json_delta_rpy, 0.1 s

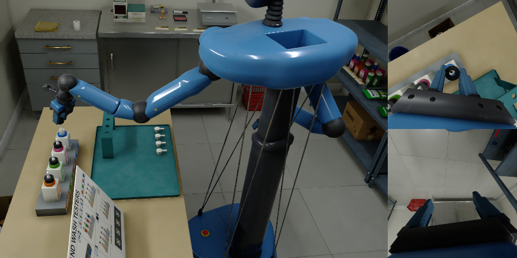R 211 -215 18, 52 0 -85, 0 100 0, 94. L 356 804 203, 32 21 -92, 53 -85 0, 33. Base. Camera -1100 924 1160, 71 -39 -58, -43 -90 7

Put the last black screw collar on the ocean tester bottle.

{"left": {"position": {"x": -0.1, "y": 0.4, "z": -1.5}, "grip": 0.00}}
